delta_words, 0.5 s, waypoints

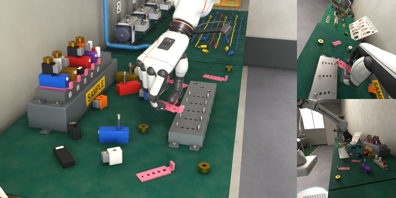R 52 444 925, -2 100 -1, -62 -2 -78, 11, tips 25 43 155, 25 87 157, 9 64 89, -14 61 79, -31 59 72. Base. Camera 517, 1 41 91, 100 -2 0

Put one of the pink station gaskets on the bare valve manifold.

R right 55 down 13 near 38 tipnear 1 ccw 24 tipright 1 close 11t501511496i502489496m500500500r500500500l501500501 B500500500
